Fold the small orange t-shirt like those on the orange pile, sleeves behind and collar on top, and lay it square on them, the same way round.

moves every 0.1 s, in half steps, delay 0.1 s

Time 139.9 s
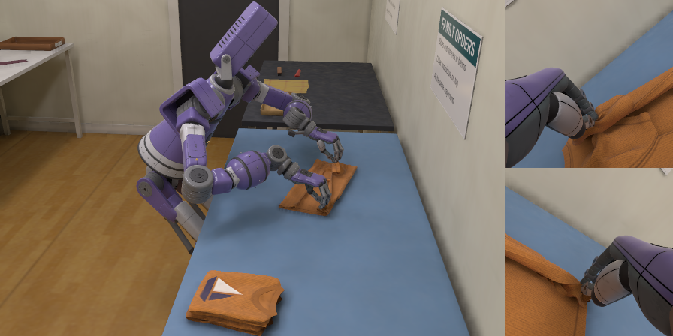C525 R560719657533593487588464467000t517548621i521557626m504552624r487549622e459688629 L579712730533594488412535533000t514452621i521447625m504444625r488450622e549687820

R492508503498500495500 L479520508498500495500
R493508501498500495500 L483518508
R494508504 L484516506500500496500
R495504502499500497500e496496498 L489512504
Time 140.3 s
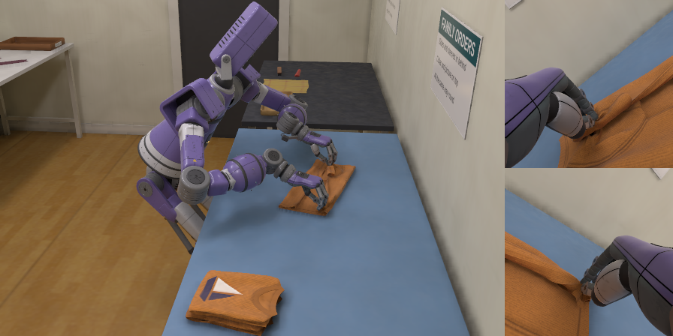C525 R558721658538592486586460468000t517548621i521557626m504552624r487549622e456689629 L574716732537592486414539532000t514452621i521447625m504444625r488450622e546690822

R497502501 L495508502
R500502500
L500500500498500499500
L500500500
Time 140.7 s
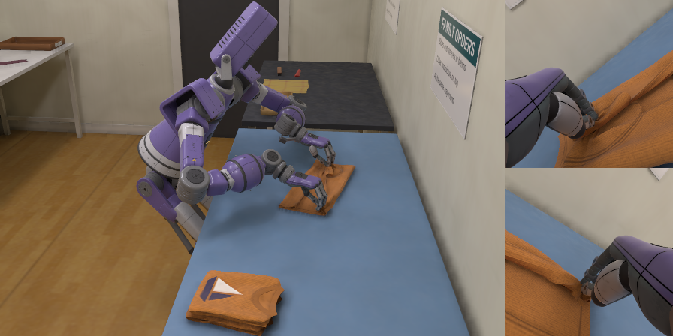C525 R558721658538591486585459468000t517548621i521557626m504552624r487549622e455688629 L572718733538591486414540532000t514452621i521447625m504444625r488450622e545692822

hold
hold
L503496499e507490499
R501498498 L508490497502500501500
R504494497 L516484494501500503500
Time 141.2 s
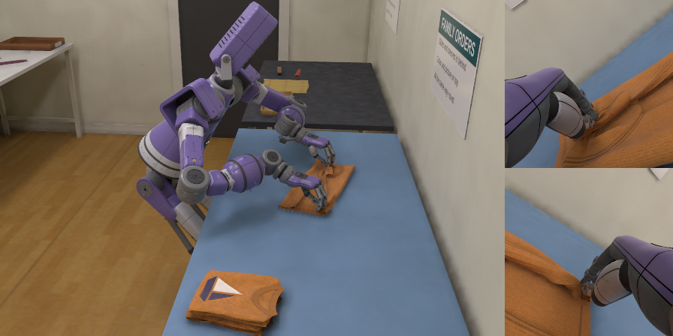C525 R558721658538591486585459468000t517548621i521557626m504552624r487549622e455688629 L572718733538591485415541532000t514452621i521447625m504444625r488450622e545691823

R505494498501500503500 L521478492501500503500
R507492499 L529474489501500503500
R508492497501500503500 L535472487501500503500
R509492495500500504500 L538474485502500505500
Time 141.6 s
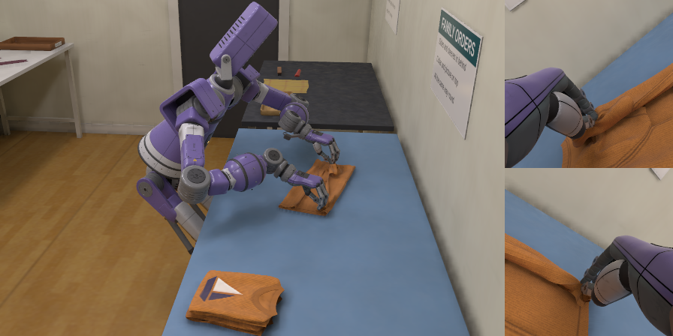C525 R559720658537592486586460468000t517548621i521557626m504552624r487549622e457688629 L577713731537592486414539532000t514452621i521447625m504444625r488450622e547688821

R511494494500500504500 L543474484502500505500
R511494494501500503500 L545478484502500505500
R511494496501500503500 L548484483e515480483
R512494497501500503500 L546490482501500503500
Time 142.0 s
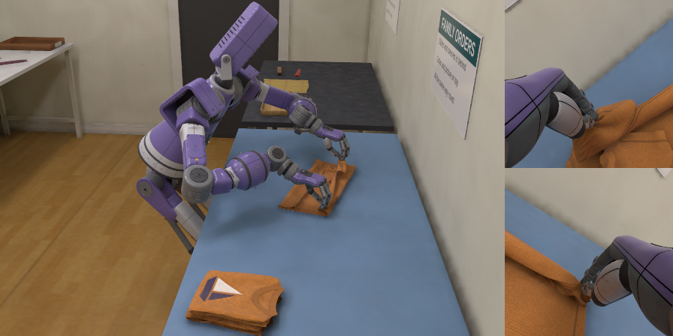C525 R561718657535593487587463468000t517548621i521557626m504552624r487549622e459687629 L586708728533594488412535533000t514452621i521447625m504444625r488450622e551685817

R512496497 L543498484502500505500
R511498496501500503500 L537504486
R508498497 L530506488501500503500
R506498496 L522506490
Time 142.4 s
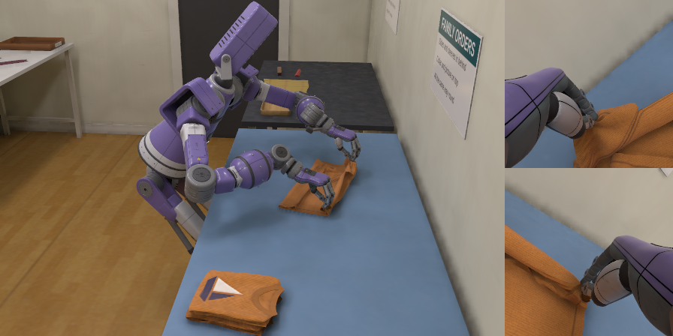C525 R563717656533594487588465467000t517548621i521557626m504552624r487549622e461687629 L595707724530595489411532533000t514452621i521447625m504444625r488450622e553682813

L513504495499500502500
L503502499
R497500501 L494502504
R495502502501500498500 L486504507500500496500
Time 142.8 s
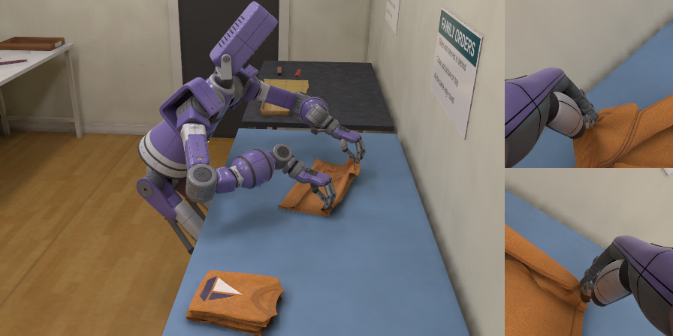C525 R564717655533594488588465467000t517548621i521557626m504552624r487549622e462687629 L598708723529595489411531533000t514452621i521447625m504444625r488450622e554683811

R492504503499500497500 L479504508498500495500
R491504505499500497500 L473506510498500495500
R489504504499500497500 L470510512498500495500
R489504504498500495500 L467512513498500495500
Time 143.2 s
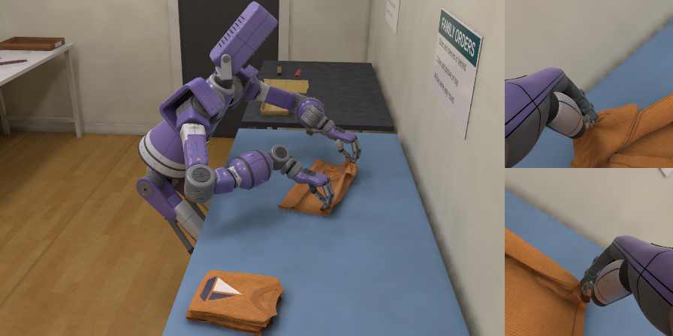C525 R563718656534593487587464467000t517548621i521557626m504552624r487549622e461687629 L594709725532594488412534533000t514452621i521447625m504444625r488450622e552684814

R489506506498500495500 L465514513498500495500e490508517
R489506506498500495500 L465516513498500495500e490508517
R488508503498500495500 L465520513498500495500e487512518
R489508504 L468520512499500493500
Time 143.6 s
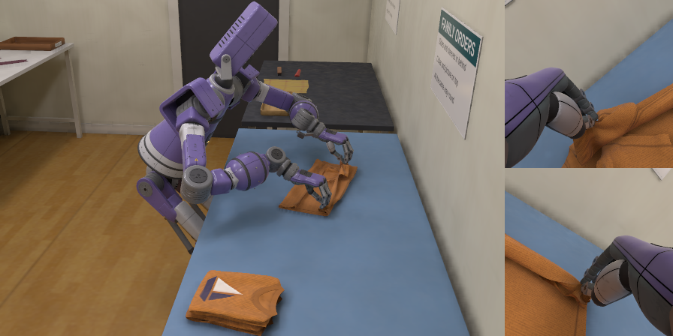C525 R560719657537592486586460468000t517548621i521558626m504552624r487549622e458688629 L587712727536593487413538532000t514452621i521447625m504444625r488450622e550686818

R490508502497500496500 L471520511499500493500
R492508503498500495500 L476518509498500495500
R492506503 L481516509
R495504502499500497500 L487512505499500497500
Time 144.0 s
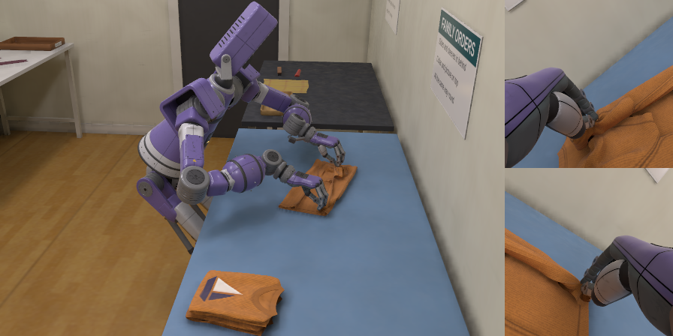C525 R558720658540590485585457468000t517548621i521558626m504552624r487549622e455689630 L581716730540591485415542532000t514452621i521447625m504444625r488450622e547690820

L490510502
hold
hold
hold
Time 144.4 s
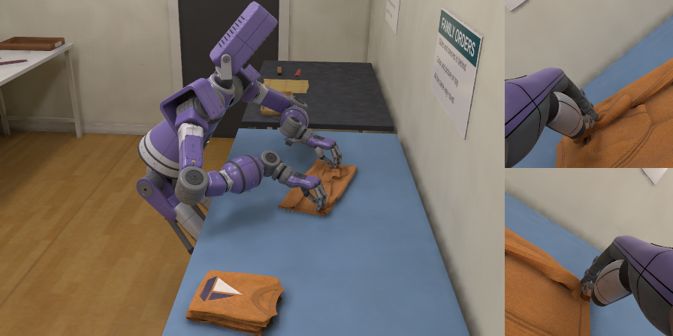C525 R558721658541590484584456469000t517548621i521558626m504552624r487549622e454689630 L579718730541590485416544532000t514452621i521447625m504444625r488450622e545691821

hold
Rt503527484i498476489m500491496r500501500 Lt506473484i498520491m500512495
Rt500513494i499485494m500497498r500504500 Lt504487493i499511495m500506497r500497500
Rt498495501i499496498m500503500r500507500 Lt502504502i499500500m500500499r500494500
Rt497489503i499500499m500506501r500507500 Lt502513504i500493501m501498500r500493500
Rt497487504m500506502 Lt502515504i500494501
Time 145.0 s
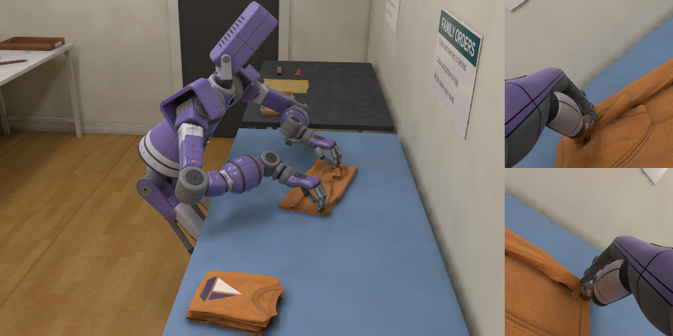C525 R558721658541590484584456469000t517547621i522558626m504552624r487553622e454689630 L579718730541590485416544532000t513451620i521448625m504444625r488447622e545691821

Rt498489503 Lt502512503i500497500
Rt500493501i500503501m500504501r500504500 Li500496500m500497500r500496500
Rt501497500m500503500 Lt500502500
Rt501500499i500502500
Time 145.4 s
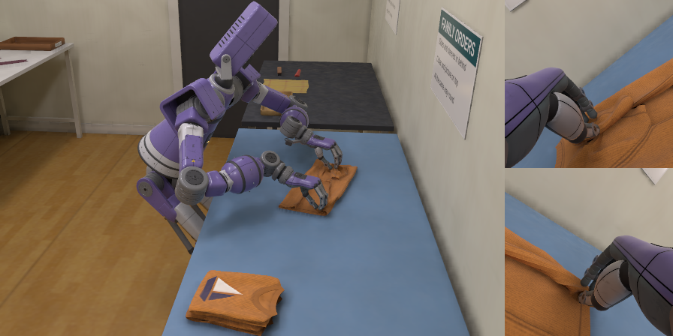C525 R558721658541590484584456469010t514533625i521558625m504559626r487558622e454689630 L579718730541590485416544532009t515466625i521442625m504442625r488442622e545691821

hold
R499500502i500501500 L499498502m500499500
R497496501 L499494502
R497490501501500503500t500498500i500502500m500501500r500501500 L499488502501500503500t500502500i500499500m500498500r500499500
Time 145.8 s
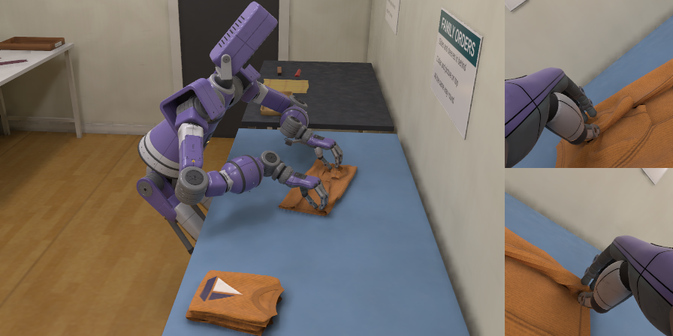C525 R558721658541590484584456469012t515533624i521560625m504561626r487561622e454689630 L579718730541590485416544532012t515467624i521440625m504440625r488439622e545691821

R497484501502500505500i500501500 L497482501502500505500
R497478501503502508500t500497501i500502500m500502500r500503500 L497476501503500508500t500503500i500497500m500498500r500497500
R497474501505502509500t500498500i500502500m500502500 L500472500503500508500
R500468500504500511500t500499500 L503466499504500511500
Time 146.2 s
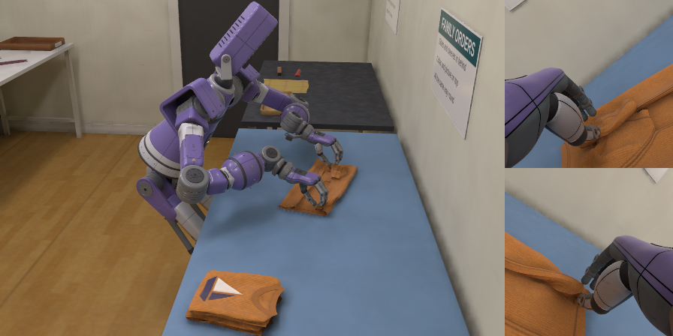C525 R557717658537592486586460467017t515531624i521562626m504562626r487563622e455688629 L578714731537592486414539532017t515469624i521438625m504438625r488437622e547689821

R505466498505500513500e524476491 L508462497505500513500e521470488
R511462496506500516500 L516460494506500516500e525466483
R516462494508500517500 L521462492506500516500e523468480
R519466493506500516500 L527464490506500516500
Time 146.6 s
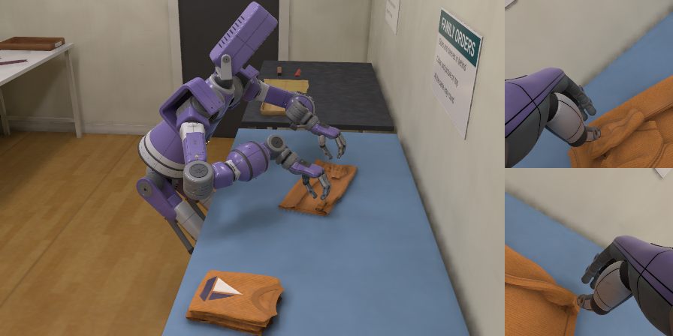C525 R557711658529595489589468466018t515530624i521563625m504563626r487564622e460683628 L579707730529595489411531533018t515470624i521436625m504437625r488436622e551684818

R522472490506500516500 L527472488506500516500
R526480492506500516500 L530484488507500514500
R528484491505500513500 L533490487506500511500
R531488490504500511500 L534494485504500511500
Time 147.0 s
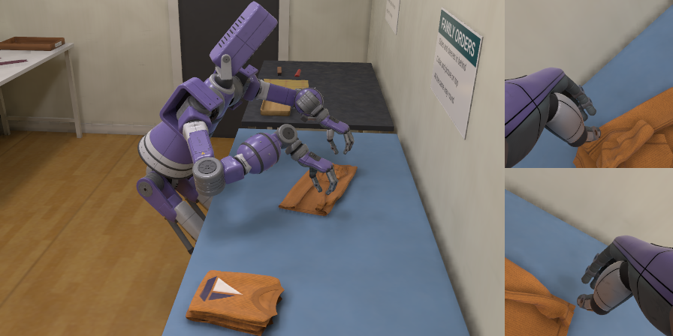C525 R562705656517598494592482465018t515530624i521563625m504563626r487564622e468681628 L586701728517598494408518535018t515470624i521436625m504437625r488436622e554679813

R532492488503500508500 L534496485502500510500
R531494490503500508500 L532498484501500507500
R528496491502500505500 L528498487502500505500
R521498492502500505500 L523498489502500505500
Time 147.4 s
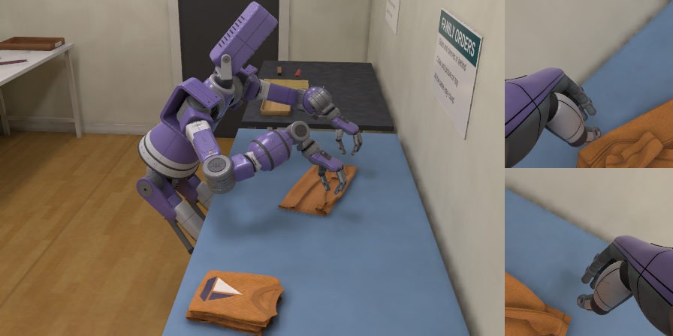C525 R568703655511599496593489465018t515530624i521563625m504563626r487564622e476680630 L591700725511599496407512535018t515470624i521436625m504437625r488436622e557677808

R513500495 L517500492
R508500497 L509502495
L503500499
hold
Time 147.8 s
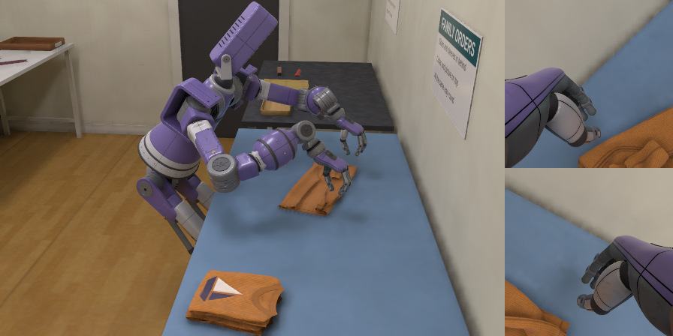C525 R571703653508600497593491465018t515530624i521563625m504563626r487564622e480679631 L595700723508600497407509535018t515470624i521436625m504437625r488436622e557677805

hold
R500500500501500503500t500499500 L500500500m500499500
R501502503502500505500t500497500i500502500m500502500r500502500 L500500500500502500500
R500504504503500508500 L499500497502504501500
R502508505504500511500i500502500m500503500r500502500 L497500496502506501500
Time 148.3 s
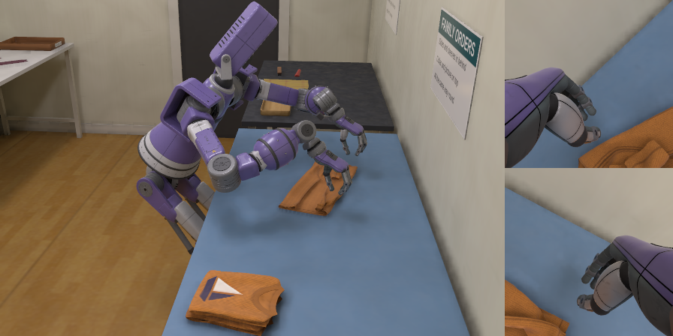C525 R571703653506600497593493464019t515529624i521564625m504564626r487564622e480679632 L595700723508600497407509536019t515470624i521436625m504436625r488436622e557677806

R502510505505500513500t500497500i500504500m500504500r500504500 L497500496500506500500
R499512506506500516500t500498500i500503500m500503500r500503500 L497500496500508500500t500501500i500499500r500499500
R498514508509500519500t500494500i500506500m500505500r500506500 L495500496500510500500
R498516508508498521500t500498500i500502500m500502500r501502500 L496498494500512500500m500499500
